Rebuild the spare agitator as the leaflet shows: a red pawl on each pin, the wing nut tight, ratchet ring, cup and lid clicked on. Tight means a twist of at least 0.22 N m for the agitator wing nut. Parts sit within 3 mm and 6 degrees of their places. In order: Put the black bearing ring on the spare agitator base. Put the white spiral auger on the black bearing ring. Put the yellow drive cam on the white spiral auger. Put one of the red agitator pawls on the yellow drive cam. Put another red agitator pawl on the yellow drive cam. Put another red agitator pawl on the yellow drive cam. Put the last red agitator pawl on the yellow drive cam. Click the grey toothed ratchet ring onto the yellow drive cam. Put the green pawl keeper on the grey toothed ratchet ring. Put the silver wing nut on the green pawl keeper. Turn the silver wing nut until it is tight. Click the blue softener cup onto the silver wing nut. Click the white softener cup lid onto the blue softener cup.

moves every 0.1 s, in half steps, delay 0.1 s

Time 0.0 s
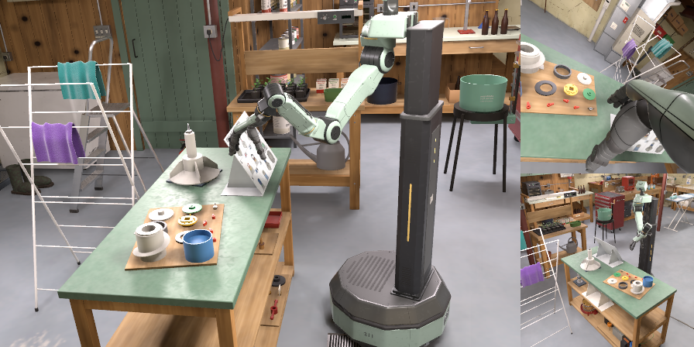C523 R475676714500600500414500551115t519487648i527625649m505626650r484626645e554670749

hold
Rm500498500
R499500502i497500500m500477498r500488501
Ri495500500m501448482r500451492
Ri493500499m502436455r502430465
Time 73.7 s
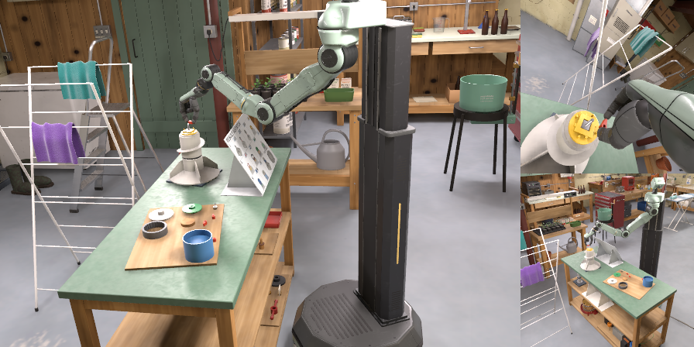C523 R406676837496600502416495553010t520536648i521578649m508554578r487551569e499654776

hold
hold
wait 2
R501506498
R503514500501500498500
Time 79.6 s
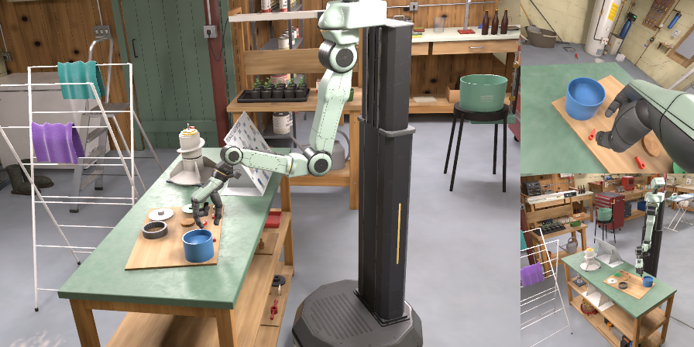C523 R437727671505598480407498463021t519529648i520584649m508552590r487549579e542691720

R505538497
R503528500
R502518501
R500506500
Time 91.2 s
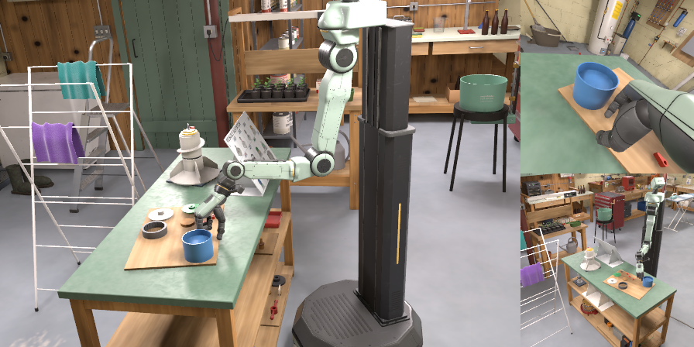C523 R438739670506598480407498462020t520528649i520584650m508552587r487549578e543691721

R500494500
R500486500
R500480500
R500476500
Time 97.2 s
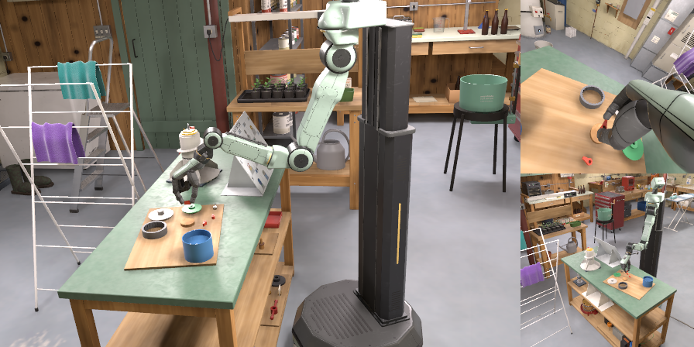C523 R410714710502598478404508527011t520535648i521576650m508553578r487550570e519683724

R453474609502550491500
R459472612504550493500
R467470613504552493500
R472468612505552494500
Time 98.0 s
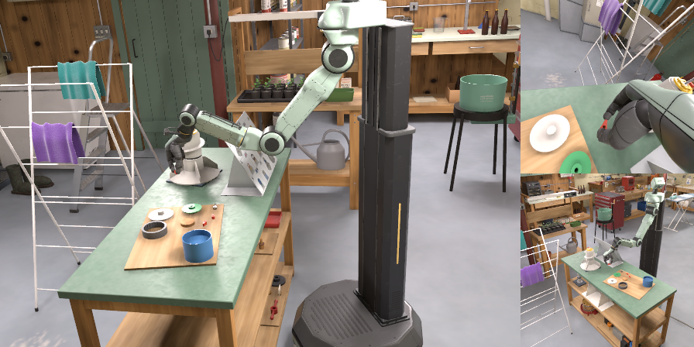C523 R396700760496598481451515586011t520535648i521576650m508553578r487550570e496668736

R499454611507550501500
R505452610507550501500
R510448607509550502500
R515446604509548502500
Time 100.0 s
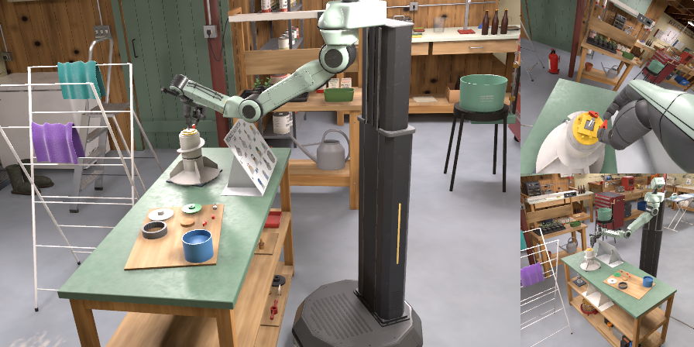C523 R410677828484598514554497584011t520535648i521576650m508553578r487550570e483645760

hold
R501506498499498502500
R501512498
R503514500500498500500t502506499r500501500
R503512500500498500500
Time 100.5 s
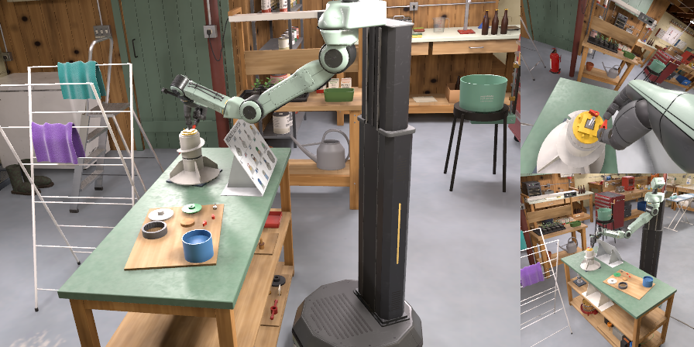C523 R410679827483598513553498585011t520535648i521576650m508553578r487550570e484646759

R501510498
R500506500
R500506500
R500506500
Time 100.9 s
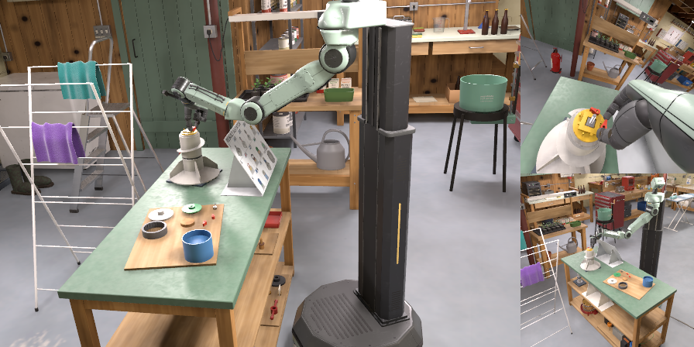C523 R410681827483598513553498585010t521535648i521576650m508553578r487551570e484647759

R500504500
R500502500
hold
hold
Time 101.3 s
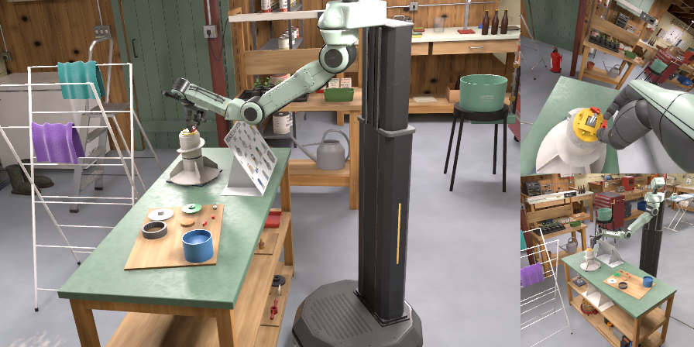C523 R410682827483598513553498585011t521535648i521576650m508553578r487551570e484647759

hold
Rt500503499i500497499
Rt500501500i500499500
Rt500499500i500501500
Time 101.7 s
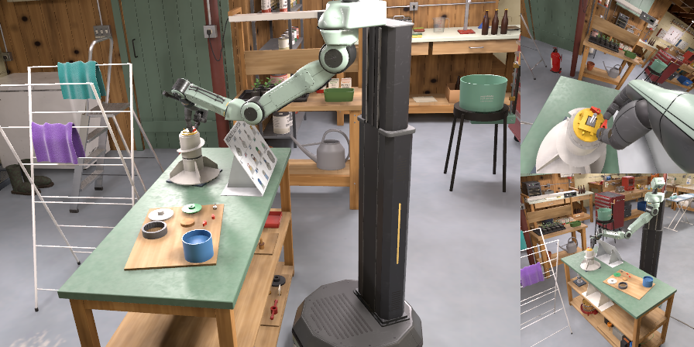C523 R410682827483598513553498585011t521534648i521576650m508553578r487551570e484647759

hold
Rt500499500i500501500
Rt500499500i500501500
Rt500497500i499503500
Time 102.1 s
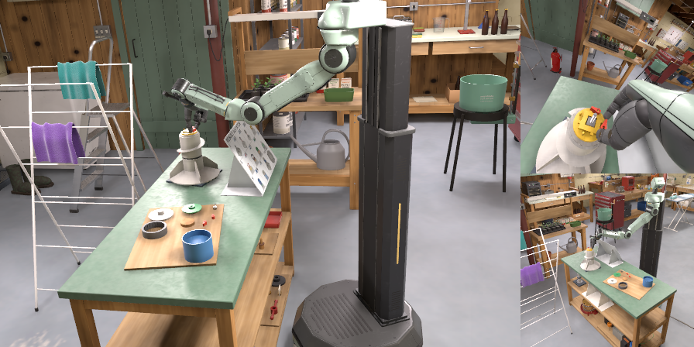C523 R410682827483598513553498585013t520533648i521577650m508553578r487551570e484647759

Ri500502500
Rt500499500i500503500m500499503r500499504
Ri500502500m500497505r500499506
R500490500t499498500i499504500m500499508r500498507
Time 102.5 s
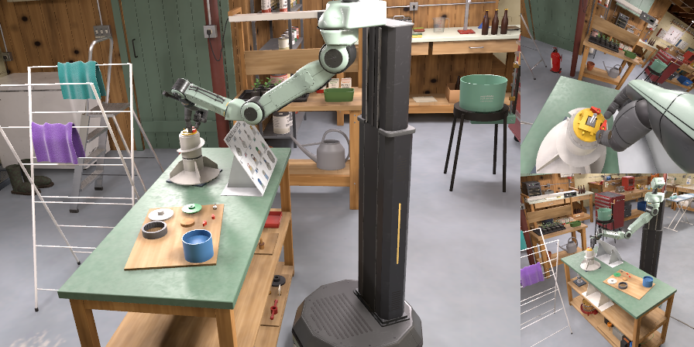C523 R410682827483598513553498585016t520531648i521580650m508552580r487550572e484647759

R500470500t499497500m499501507r500499506
R499462489495492496500
R494470469488478490500m500500503r500500502
R494496451481466482500m500500502r500500501
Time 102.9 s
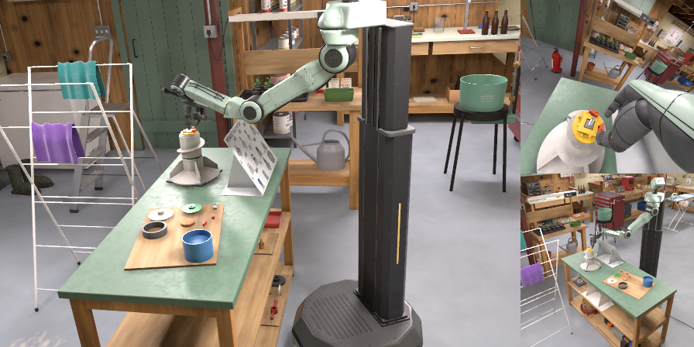C523 R410676825485598509548499587021t520528648i520584650m508552587r487549579e483646759

R493526440477456478500
R495546434474450478500m500501501
R498550433474450481500
R501546433476450482500
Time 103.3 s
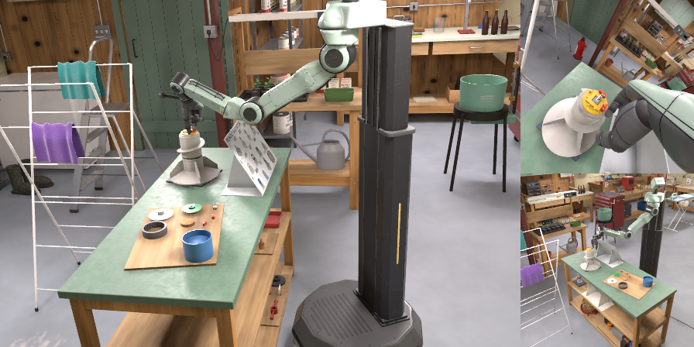C523 R409682811501599489517511598021t520528648i520584650m508552589r487549579e484649757

R504544433477448481500
R504542433477448484500
R506540433476448485500
R510538435477446487500
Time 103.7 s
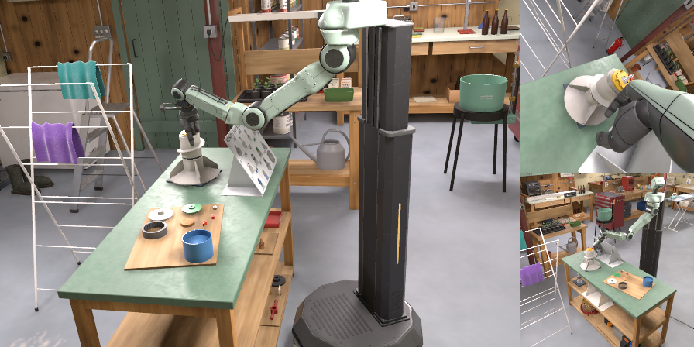C523 R411692796521595476481528594021t520528648i520584650m508552589r487549579e487653753

R513536438479446488500
R514534436478446489500
R515530437478446492500
R516530440479446493500
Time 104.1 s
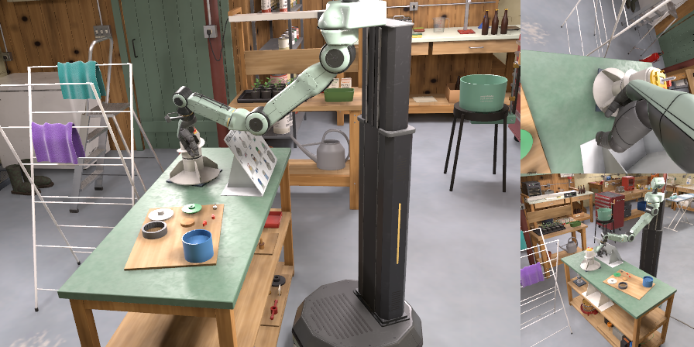C523 R414699781540588475448545573021t520528648i520584650m508552589r487549579e489657750

R517530442479446493500
R519526443478444495500
R519524446480444496500
R518524447480444499500
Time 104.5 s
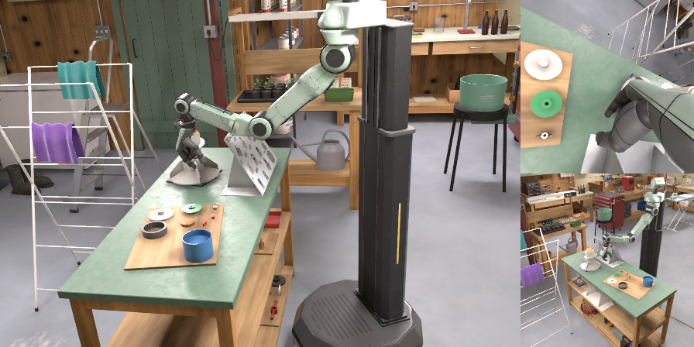C523 R418705769554582482426556537021t520528648i520584650m508552589r487549579e492661747

R521524447479444501500
R519522448480446502500
R520520451481446505500
R520520451479446506500
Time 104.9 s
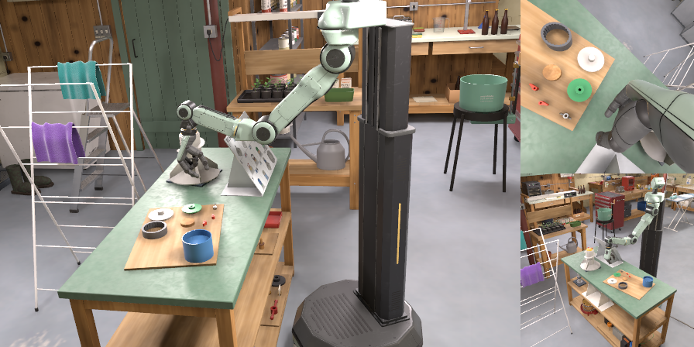C523 R423710757558581495419558495021t520528648i520584650m508552589r487549579e496665745

R520520451479446506500
R521518453481446507500
R520518454481446510500
R520518454480446512500
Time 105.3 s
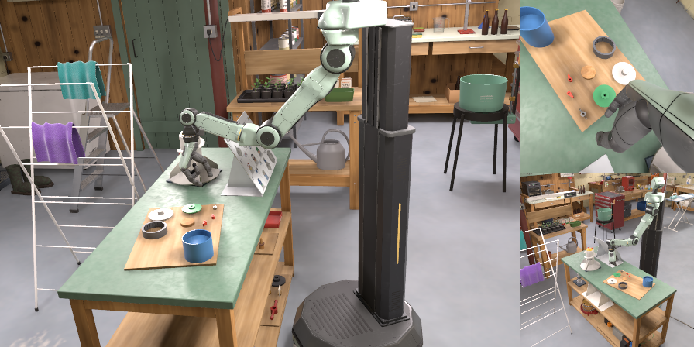C523 R427714747552585507427549453021t520528648i520584650m508552589r487549579e499669742

R520516454479446513500
R519516456477448515500
R517514454479448516500
R517514454478448518500
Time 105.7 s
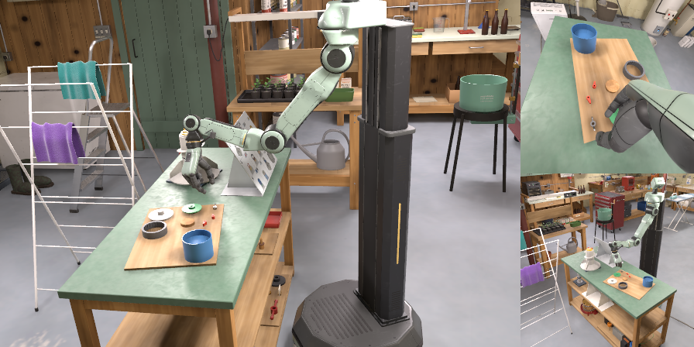C523 R430718737538592512449532420021t520528648i520584650m508552589r487549579e503673739

R517514454478450518500
R517512457479454519500
R515510460481458520500
R512508463482462519500
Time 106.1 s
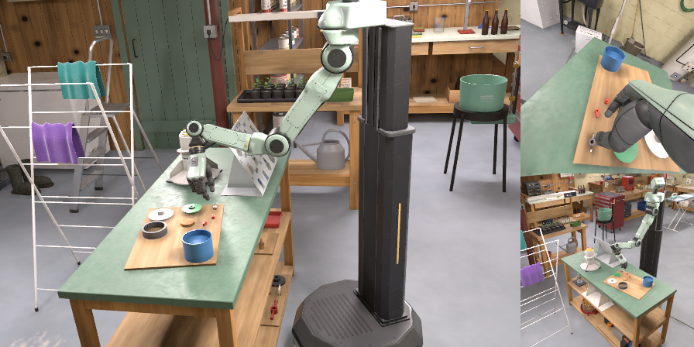C523 R433721727519598508480512403021t520528648i520584650m508552589r487549579e507676737

R512510466483466517500
R510514469484470516500
R509522474486476514500
R505532481488482511500
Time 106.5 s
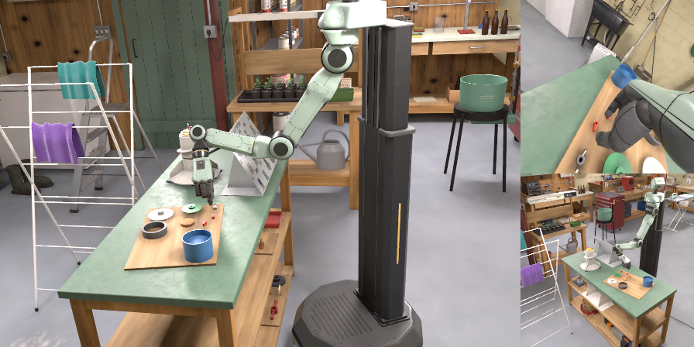C523 R434724719504600500504499400021t520528648i520584650m508552589r487549579e510678736

R503536490493490505500
R502532494497496503500
R501526498499498502500
R502516501
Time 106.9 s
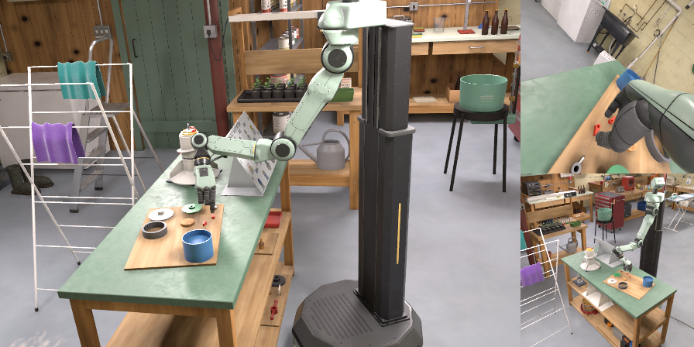C523 R435732717500600495511495401021t520528648i520584650m508552589r487549579e511678735

R500506500
hold
R500500500
hold
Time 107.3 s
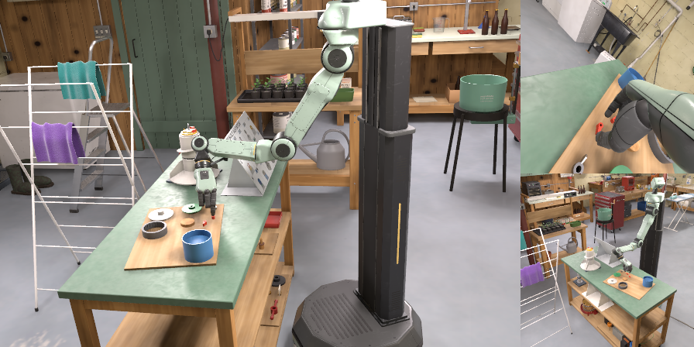C523 R435733717500600495512495401021t520528648i520584650m508552589r487549579e511678735

hold
R500510500500496500500
R499520502500492500500
R497522500501492498500
R497520500t500501500i500497500
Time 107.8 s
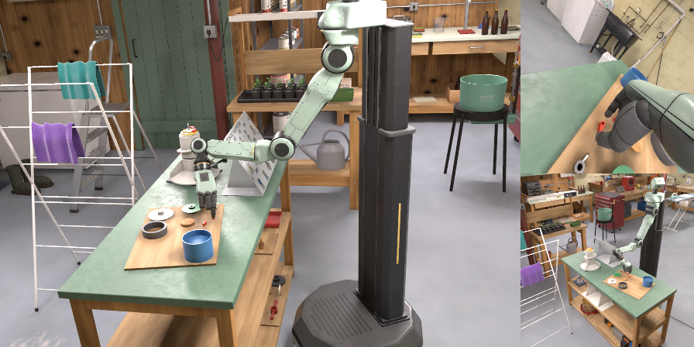C523 R435737717501600495516495401021t520528648i520584650m508552589r487549579e509677735

R500516500502498501500
R502508501t500505500i500494499m500500498r500500498
R502504501t500502500i500499500m499500500r500500501
R500502500t500502500i500497500m499500500r500499500
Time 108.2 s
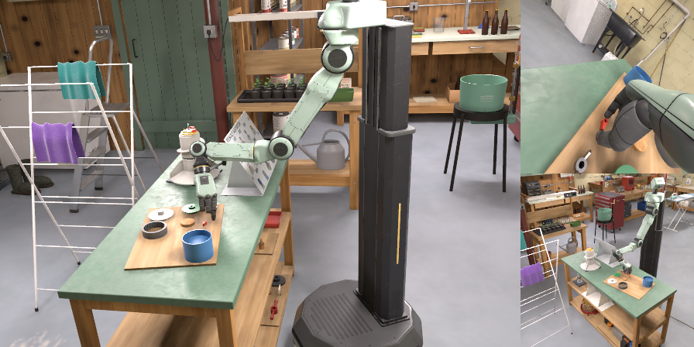C523 R435739717501600496517496402016t520531648i520580650m508552588r487549579e509677735

Rt500499500i500502500m500500501r500500501
Rt500500501i500498500
Rt499504500i500496500
hold
Rt500506500i501495500
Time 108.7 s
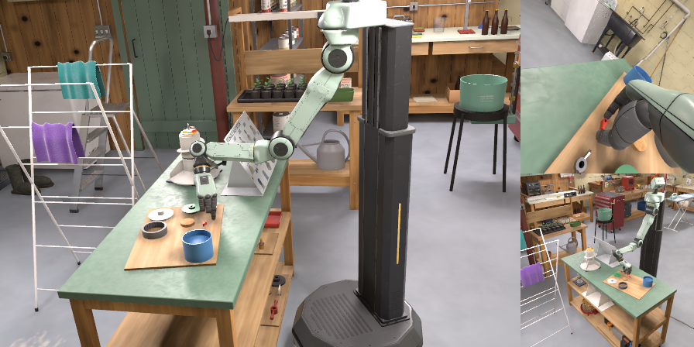C523 R435739717501600496517496401013t519533649i520577650m508552589r487549579e509677735

Rt500505500i500496500
Rt500501500i500498500
Rt500505498i500495498m500500498r500500498
Rt500506498i501493498m500500496r500500496
Rt500509498i501492498
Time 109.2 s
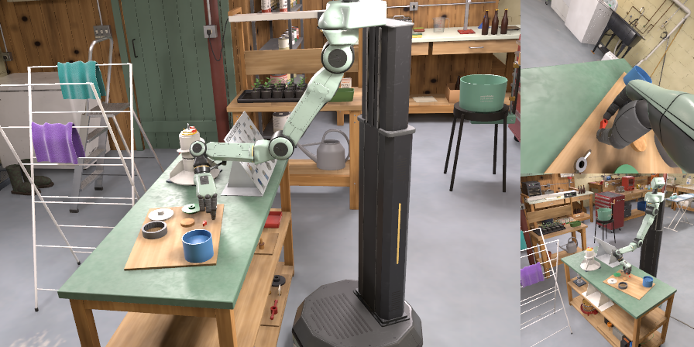C523 R435739717501600496517496401011t519534649i521575650m508552588r487549578e509677735

Rt501508499i501493499m500500496r500500496
Rm500500496r500500497
Rm500500496r500500497
Rm500500496r500501497
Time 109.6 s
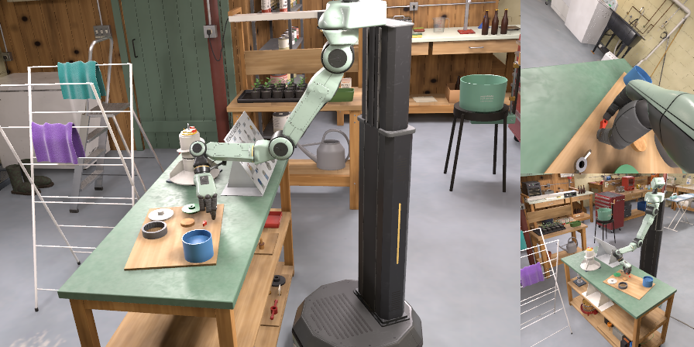C523 R435739717501600496517496401011t519534649i521575651m508553583r487549574e509677735

hold
R500488500m500501497r500501498
R497470500r500501498
R491446511501508498500
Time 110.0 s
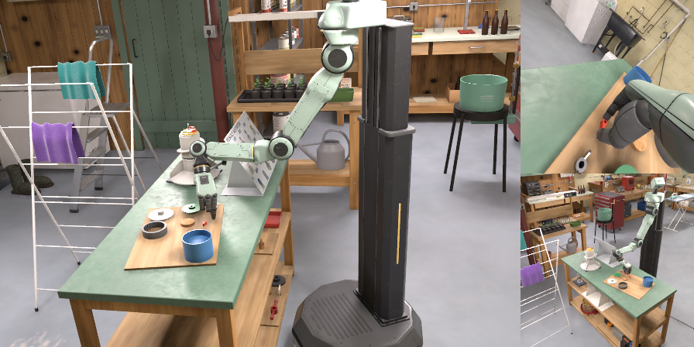C523 R435737717501600496517496402011t519534649i521575651m508553579r487550571e509677735

R482432524507518495500
R468442549514534493500
R454458568518548491500
R449466577518554491500
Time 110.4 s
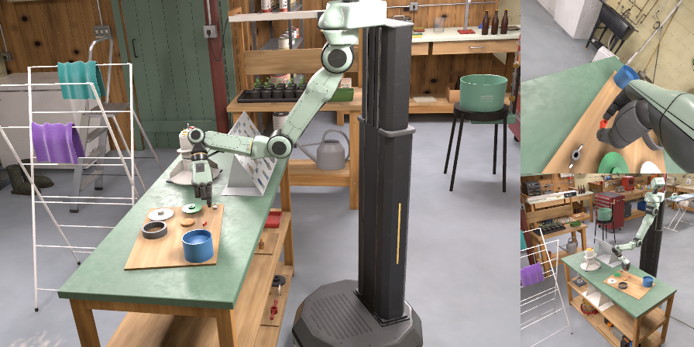C523 R430724725504600503497503400011t520534649i521575651m508554578r487550569e506675739

R449466580516556493500
R451464581517558496500
R454462584515558497500
R457462586514558499500
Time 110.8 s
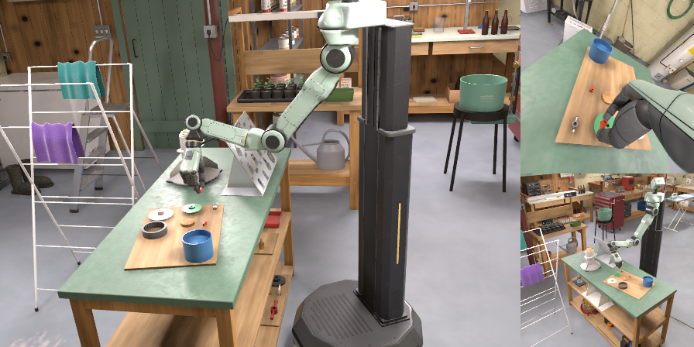C523 R419716744513598511456516412011t520534649i521575651m508554578r487550569e501670745

R459460588513558500500
R460456589510560503500
R462452593509560505500
R466452594508558506500
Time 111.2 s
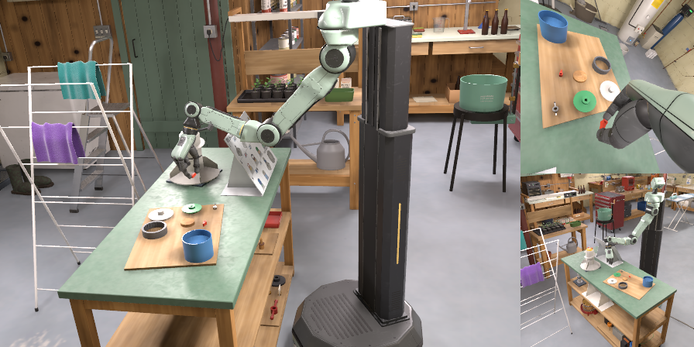C523 R410707764519598511422522441011t520534649i521575651m508554578r487550569e498666751

R468450595508558506500
R471446598506560508500
R474444598504558511500
R477442600504558514500
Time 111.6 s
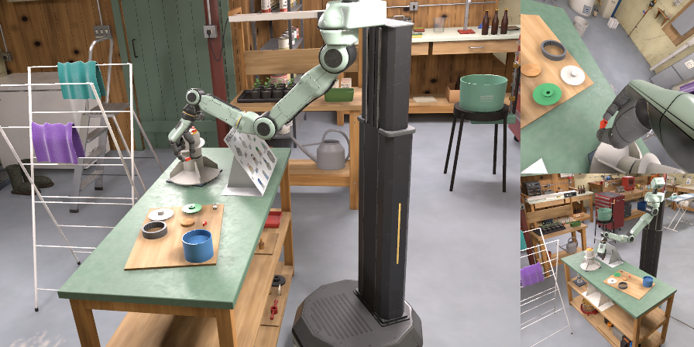C523 R404696785518598506403519483011t520534649i521575651m508554578r487550569e496661758

R481440598504556514500
R486440592503550515500
R491446586503546515500
R493450577503540515500
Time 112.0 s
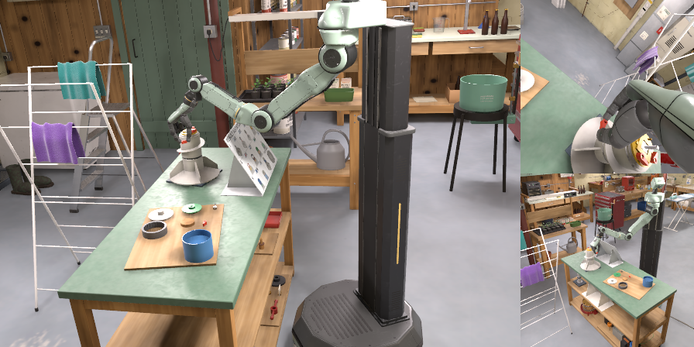C523 R400683806509600501403509523011t520534649i521575651m508554578r487550569e494656765

R495454569504536514500
R498462558503530513500
R500472550501526511500
R499496536502518507500
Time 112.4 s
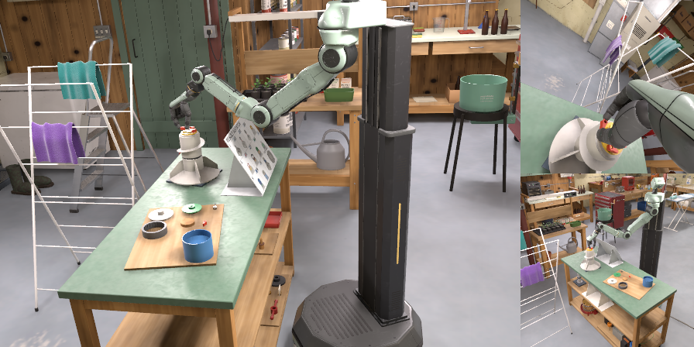C523 R399674820500600501412499547011t520534649i521575651m508554578r487550569e494653769

R499518520502510504500
R501526508502506504500
R502522501
hold
